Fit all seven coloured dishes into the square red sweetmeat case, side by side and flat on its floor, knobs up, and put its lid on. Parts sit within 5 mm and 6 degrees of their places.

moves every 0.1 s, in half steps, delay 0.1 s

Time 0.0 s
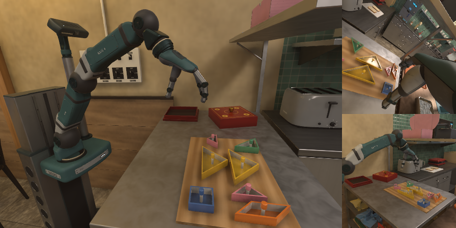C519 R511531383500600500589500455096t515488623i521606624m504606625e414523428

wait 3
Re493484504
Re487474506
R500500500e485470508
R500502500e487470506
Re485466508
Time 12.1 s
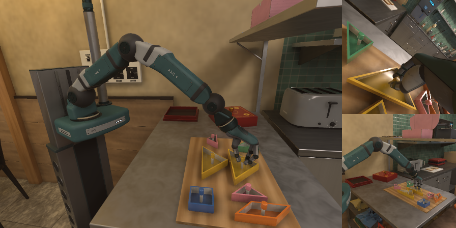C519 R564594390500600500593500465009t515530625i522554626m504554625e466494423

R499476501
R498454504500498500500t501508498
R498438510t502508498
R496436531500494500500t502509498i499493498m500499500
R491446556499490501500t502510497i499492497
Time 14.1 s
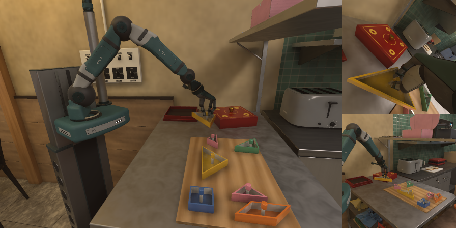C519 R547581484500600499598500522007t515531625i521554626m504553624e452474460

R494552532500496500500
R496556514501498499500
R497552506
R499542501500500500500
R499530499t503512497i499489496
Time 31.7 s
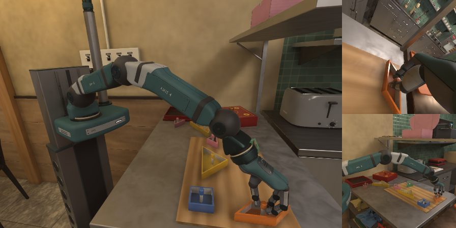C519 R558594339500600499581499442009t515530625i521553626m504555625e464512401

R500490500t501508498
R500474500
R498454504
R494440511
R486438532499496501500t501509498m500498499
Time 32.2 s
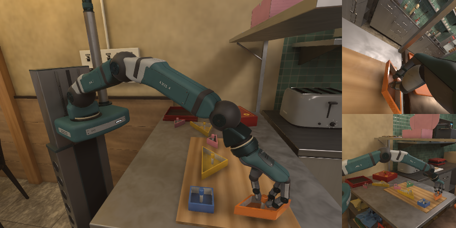C519 R558588339501600500581499442008t515530625i521552626m504554625e463509402

R476446557497490503500t501510497i500493497
R465466583497486503500t501511497i499492497
R456484604497484503500i499492497m500497498
R452496616497482503500
R450500623497480506500t502510497
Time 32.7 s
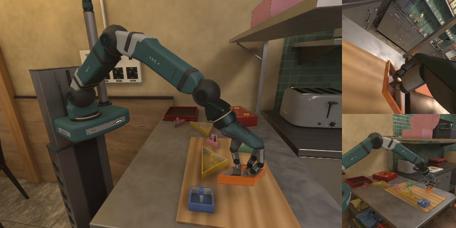C519 R549578359500600496587498451007t514531624i521552626m504554625e456488412

R448500625497480506500
R450500623498480504500
R448500625498480504500
R450500626500478503500
R450500626499478501500
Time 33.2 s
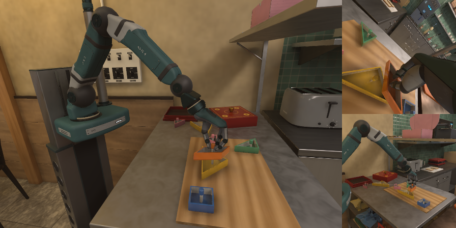C519 R533578395498600493596499471007t514531624i521551626m504554625e442469430

R451502625501478501500
R451502625501478501500
R450500626501478501500
R449500629504478502500
R451500628504478502500
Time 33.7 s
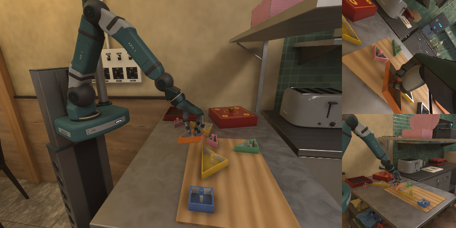C519 R519578428500600492600499491007t514531624i521551626m504554625e431461442

R451500628504478502500
R449500629506476500500
R450502626507476502500
R453504624507478502500
R457510611507480502500
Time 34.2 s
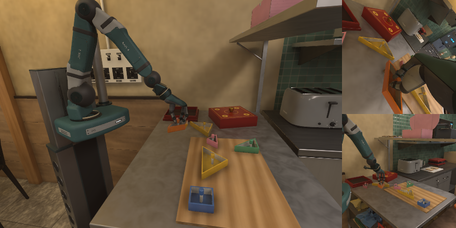C519 R505579460501600496599500513007t514531624i521551626m504554625e421458450

R465522593507484502500
R477538567506488500500
R488552540
R495558521
R498556510501498501500
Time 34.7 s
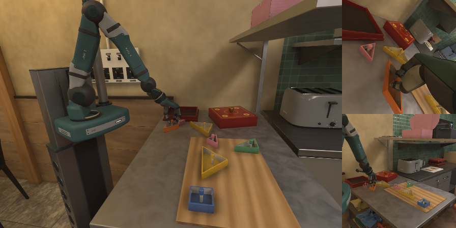C519 R500588474501600499598500521007t514531624i521551626m504554625e426460454

R498546504
R500532503
R499518501
R500510500
hold
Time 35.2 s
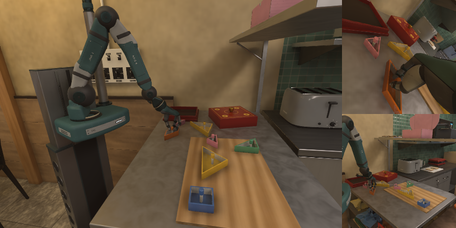C519 R500597475500600500598500522007t514531624i521551626m504554624e437464457

hold
Rt501508498i500495498m500498499
Rt500503500i500499500m500499500
Rt500499500i500501500m500501500
Rt500497500i500503500m500503500
Rt500495500i500507501m500505500
Rt501484499i500526499m500517500
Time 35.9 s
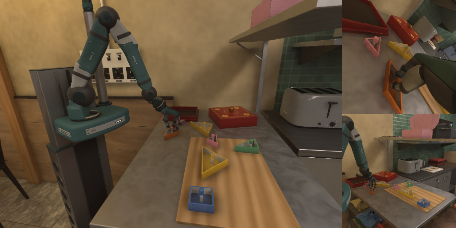C519 R500598475500600500598500522010t514528624i521550626m504556624e437465457

Rt501487500m500517501
Rt500495500i500518499
Rt500501500i500505499m500506501
Rm500505501
Rt501501500m500504501
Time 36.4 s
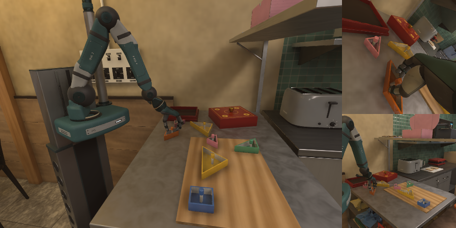C519 R500598475500600500598500522040t515519624i521575626m504572625e437465457

Rm500504501
R500498500m500504501
R500488500
R500476500
R500466500m500499500
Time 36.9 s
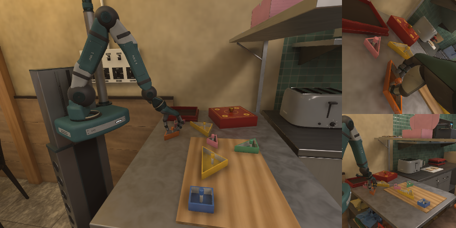C519 R500596475500600500598500522040t515520624i521574625m504576626e435463456

R500462500
R500468500m500498499
R500478500
R500488500m500499500
hold
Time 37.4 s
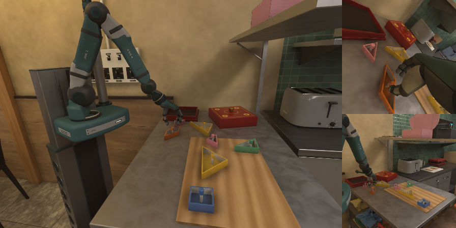C519 R500588475500600500598500522039t515520624i521574625m504574625e427460455

hold
hold
Ri500517500m500515500
Ri499513501m500520502
Ri500520499m500520501
Ri502520497m500520499
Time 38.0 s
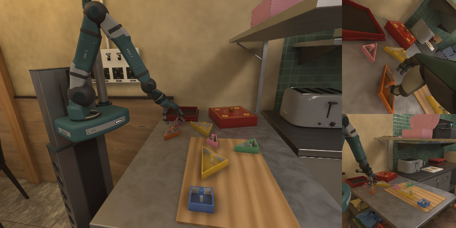C519 R500588475500600500598500522054t515520624i521587626m504590627e427460455

Ri503520496
Ri502519494
Ri502519492
Ri501517491
Ri501513492
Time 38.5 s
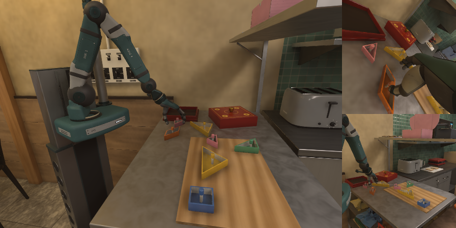C519 R500588475500600500598500522078t515520624i524620617m504606625e427460455

Ri501510492
Ri501510492
Ri501509491
R499500499500500500500i501508492
R495496494497498503500i501505494
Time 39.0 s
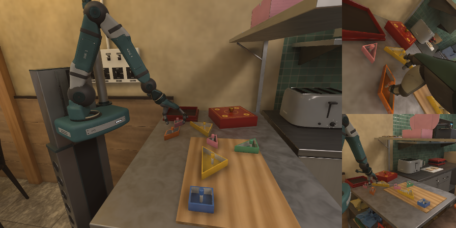C519 R500588475500600500598500522086t516520624i526636605m504606625e427460455

R491492487492496510500i501506493
R483488475486490518500
R476484465482484525500
R471480456478480533500
R467478449478476539500
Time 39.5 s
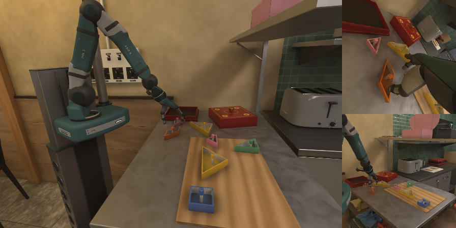C519 R495585468486598488594517530088t516520624i526640602m504606625e422458453

R470478446481474541500
R473480446485474540500
R477482451488476538500
R482486457493478534500
R489492470496484525500
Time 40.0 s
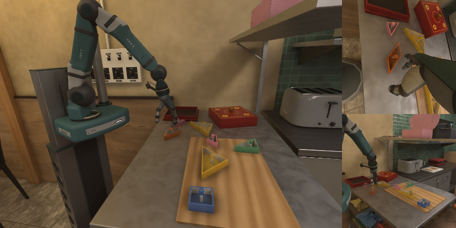C519 R486579454459585468573552544088t516520624i526640602m504606625e425459450

R493496480499490517500
hold
R500498497
hold
R500500500500500500500
